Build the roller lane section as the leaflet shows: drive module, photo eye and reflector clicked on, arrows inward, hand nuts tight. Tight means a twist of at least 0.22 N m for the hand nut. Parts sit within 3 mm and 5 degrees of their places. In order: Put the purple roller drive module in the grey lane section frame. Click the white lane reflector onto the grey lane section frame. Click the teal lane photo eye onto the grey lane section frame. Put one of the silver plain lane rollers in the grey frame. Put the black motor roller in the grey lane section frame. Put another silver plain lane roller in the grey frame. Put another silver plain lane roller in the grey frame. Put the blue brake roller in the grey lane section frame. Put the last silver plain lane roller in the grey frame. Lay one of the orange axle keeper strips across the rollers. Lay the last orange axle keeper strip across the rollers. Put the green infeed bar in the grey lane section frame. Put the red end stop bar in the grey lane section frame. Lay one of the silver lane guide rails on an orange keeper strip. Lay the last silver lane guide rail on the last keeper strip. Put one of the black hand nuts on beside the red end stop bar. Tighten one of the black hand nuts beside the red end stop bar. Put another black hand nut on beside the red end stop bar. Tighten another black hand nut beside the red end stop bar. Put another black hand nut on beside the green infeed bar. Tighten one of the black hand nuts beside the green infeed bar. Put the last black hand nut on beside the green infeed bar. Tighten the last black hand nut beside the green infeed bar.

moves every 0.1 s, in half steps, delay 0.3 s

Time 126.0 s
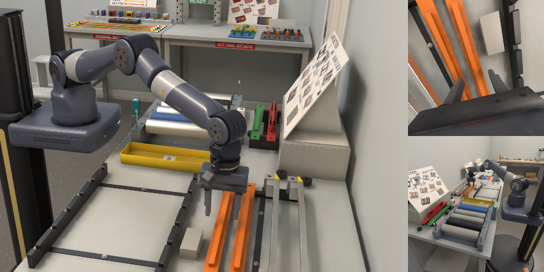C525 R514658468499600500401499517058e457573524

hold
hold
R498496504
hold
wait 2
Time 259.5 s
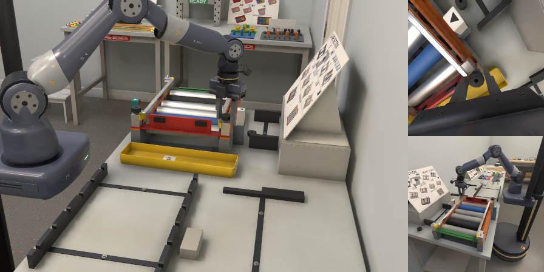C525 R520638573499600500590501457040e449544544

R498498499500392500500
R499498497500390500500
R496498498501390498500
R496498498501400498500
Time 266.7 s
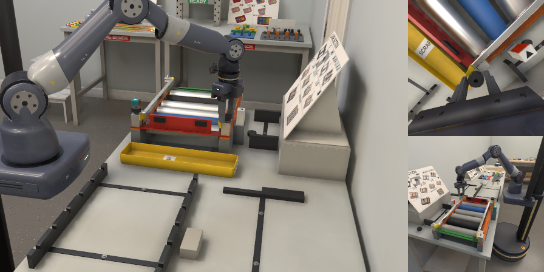C525 R520638573499600500562501578039e449544544

hold
R499498497500502500461
R496498498500512500500
R496498498500528500500
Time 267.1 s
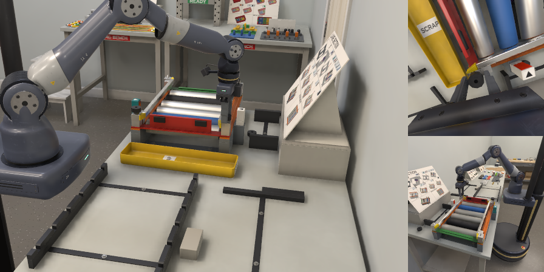C525 R520638573499600500528501596039e449544544

R496498498500558500500
R496498498500586500500
R496498498500598500500
R496498498500602500500
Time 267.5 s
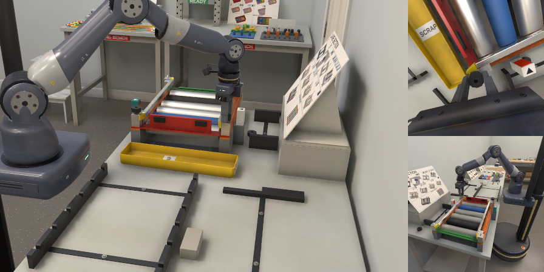C525 R520638573499600500537501593033e449544544

R496498498500604500500
R498498499500600500500
R498498499500602500500
R498498499500602500500
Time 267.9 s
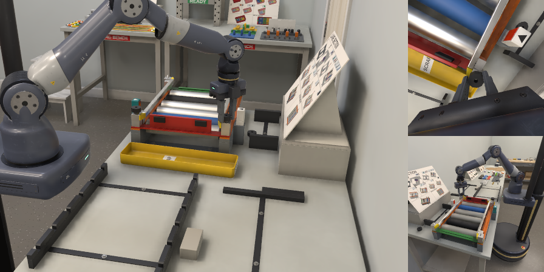C525 R520639573499600500588501547033e449544544

R498498499500602500500
R498498499500602500500
R498498499500604500500
R498498499500602500500
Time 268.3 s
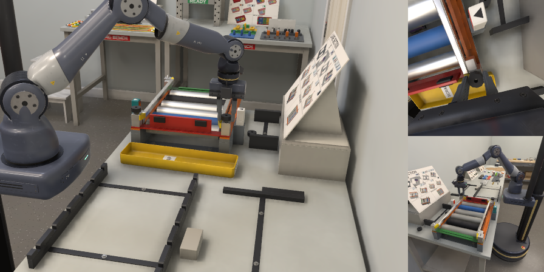C525 R520639573499600500596501473033e449544544

R498498499500602500500
R498498499500602500500
R498498499500600500500
R498498499502602501500
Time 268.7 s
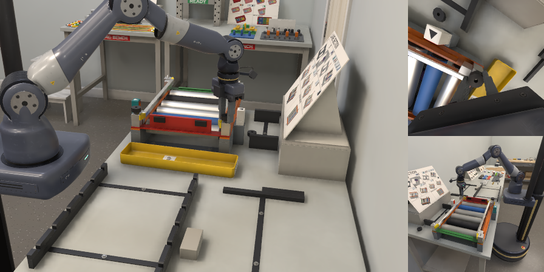C525 R520639573500600500559500419033e449544544

R498498499502604501500
R498498499502602501500
R498498499502602501500
R498498499502600501500
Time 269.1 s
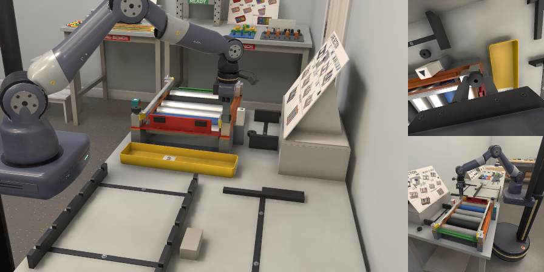C525 R520639573500600500478500403033e449544544

R498498499502582501500
R496498498502562501500
R496498498502554501500
R496498498502554501500
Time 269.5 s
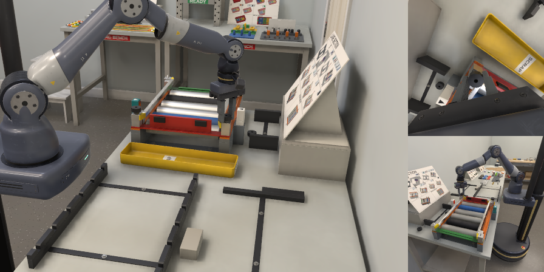C525 R520639573499600500417499444033e449544544

R496498498500554500500
R496498498500554500500
R496498498500554500500
R496498498500552500500
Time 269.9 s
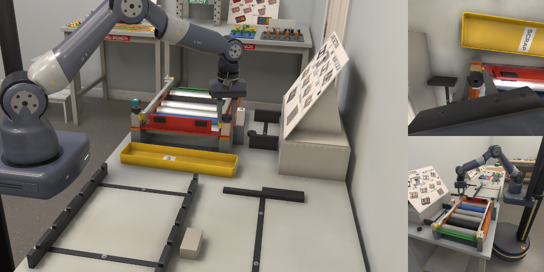C525 R520639573499600500402499480033e449544544

R496498498500534500500
R497498496
hold
hold
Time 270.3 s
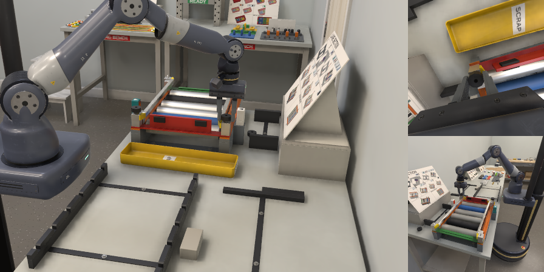C525 R520639573499600500402500522033e449544544

R497498496500504500511
hold
hold
R498498499
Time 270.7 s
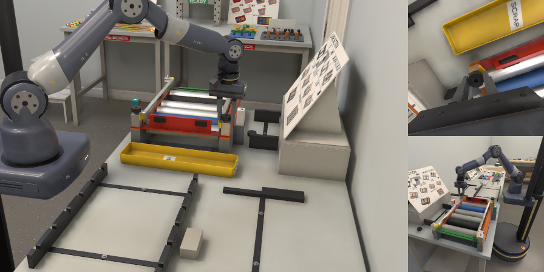C525 R520639573499600500404500527033e449544544

R498486499
R498462499
R498448499
R496446498
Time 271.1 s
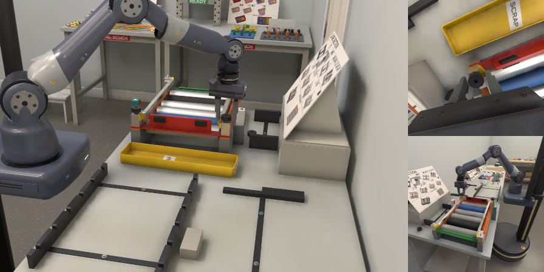C525 R520639573499600499404499528044e449544544

R496460498
hold
R498496499
hold
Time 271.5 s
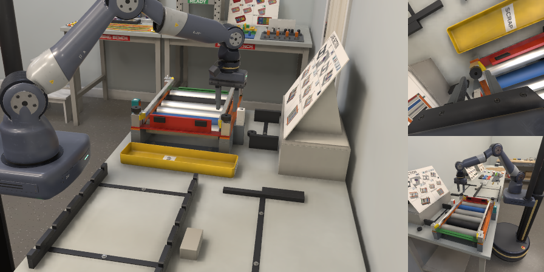C525 R520628573500600500404500528044e447541543

hold
B500502500
B500508500
B500517500
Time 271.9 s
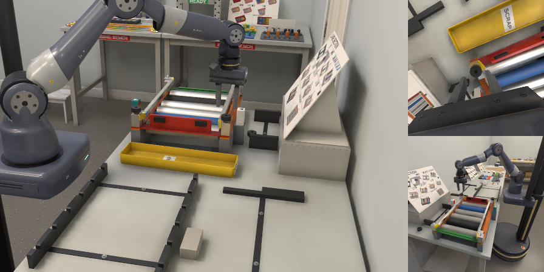C525 R520627573499600500404500528044e446541543

B500527500
B500536500
B500544500
B500551500
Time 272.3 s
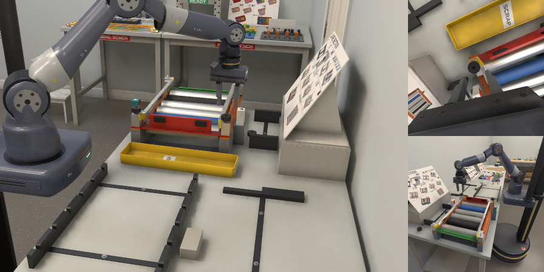C525 R521627578499600500404500528044e447541546

B500556500
B500561500
B500566500
B500568500
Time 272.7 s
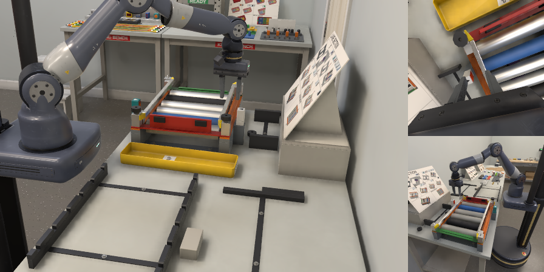C525 R524627598499600500404500528044e450541564

B500570500
B500570500
B500569499
B500566499
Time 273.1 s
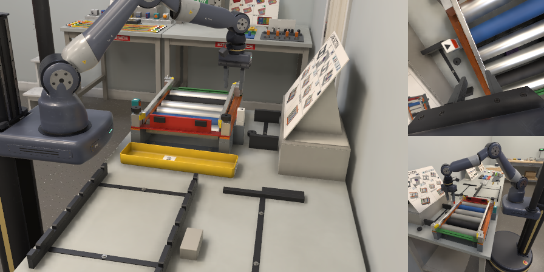C525 R529627626499600500404500528044e454541592

B500563500
R497498496 B500558500
B500552500
B500545500
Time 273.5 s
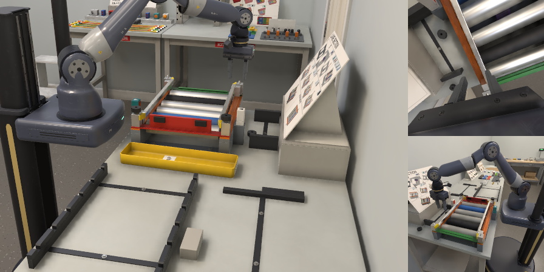C525 R534628655499600499404500528044e459541621

B500537500
B500528500
B500520500
B500511500
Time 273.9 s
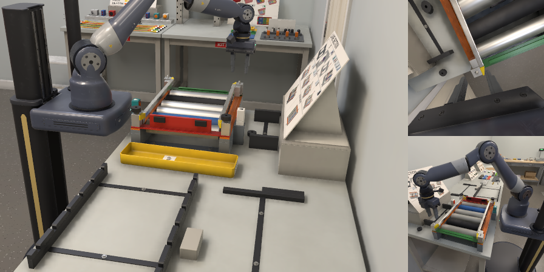C525 R538628676499600499404500528044e463540644

hold
hold
hold
hold
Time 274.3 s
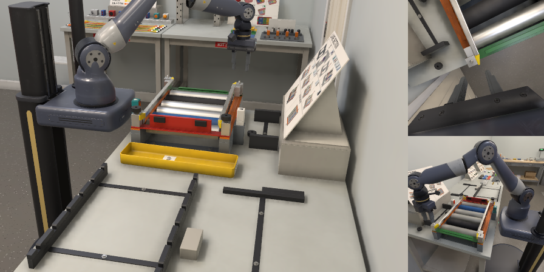C525 R539628683499600499404500528044e465540653

R499506478500486500500
R502514453500470500500
R506522430500454500500
R508526417500438500500
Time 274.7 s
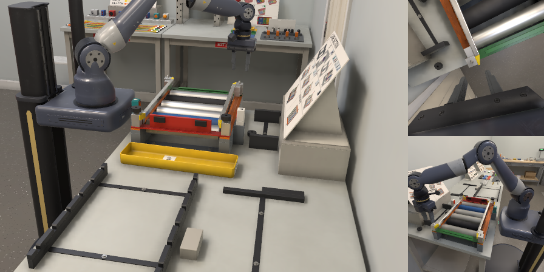C525 R539627683499600500404500528044e465541653

R508528411500426500500
R508528411500418500500
R508528413500414500500
R508528417500414500500
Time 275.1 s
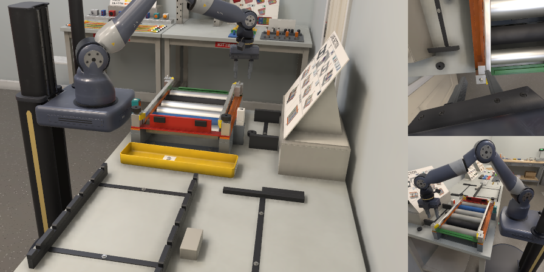C525 R541633667499600500401499489044e466540647

R507528419500416500500
R507526419498416499500
R508528417498414499500
R507530415500414500500
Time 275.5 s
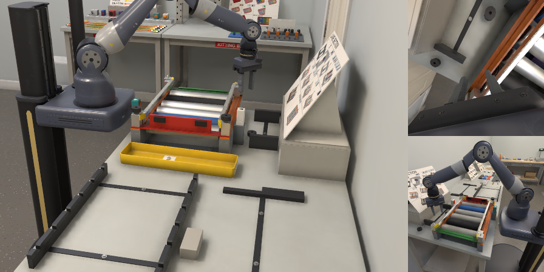C525 R543640649499600500427499432044e469540639

R508536411500414500500
R508542407500416500500
R508546413498428499500
R505546427498446499500
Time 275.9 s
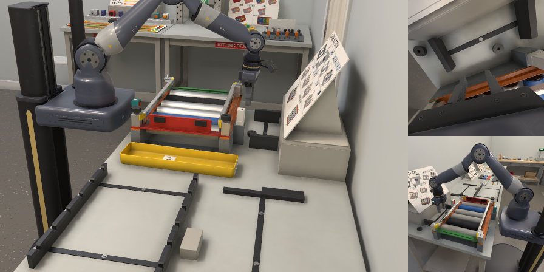C525 R545646632499600500481500402044e472543630

R504544449500464500500
R502538468500480500500
R500520487498492499500
hold
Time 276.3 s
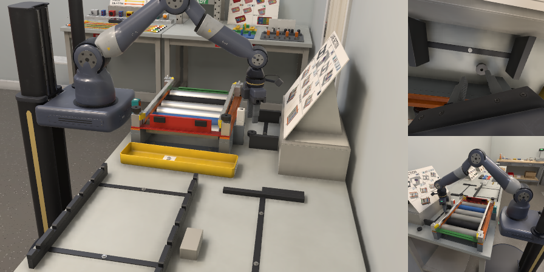C525 R547657614499600500529500404044e477549621

hold
hold
hold
R496518500
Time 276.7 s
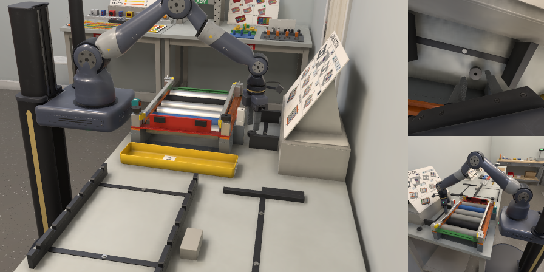C525 R547661612499600499535500406044e479553619

R496536500503500499500
R496542500
R498534499
R497520501
hold
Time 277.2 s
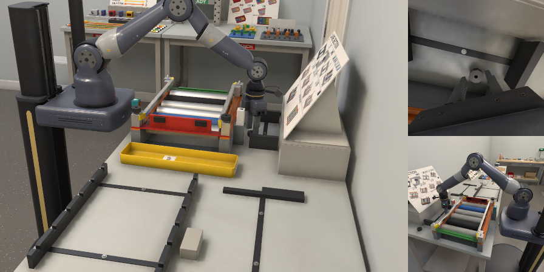C525 R547666612499600500535500406044e480554619

hold
hold
R498498499500500500460
R498498499500500500460
R498498499500500500462
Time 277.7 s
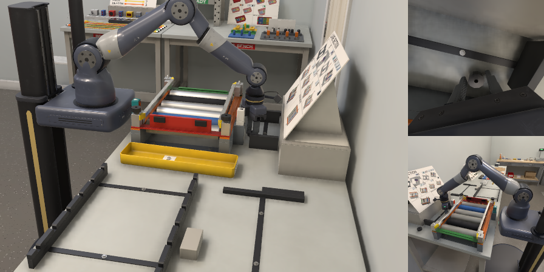C525 R547670612499600500535500406044e481557619

hold
hold
hold
R497486501
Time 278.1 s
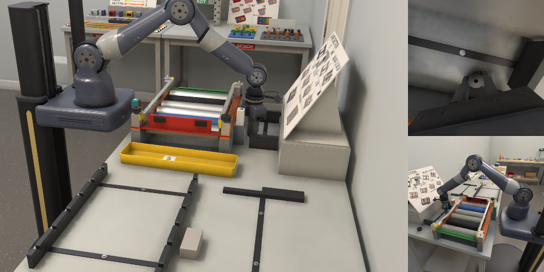C525 R547670612499600500535500406032e481557619

R498464504500496500500
R496438518500482500500
R493422539500464500500
R491420557500444500500
R488430567500426500500
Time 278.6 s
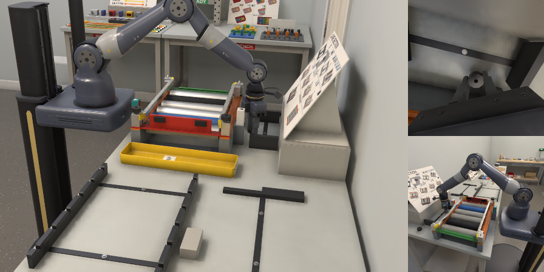C525 R547665613499600500537500407032e480555619

R488444567500416500500
R489452566500412500500
R490460564500410500500
R492466560500410500500
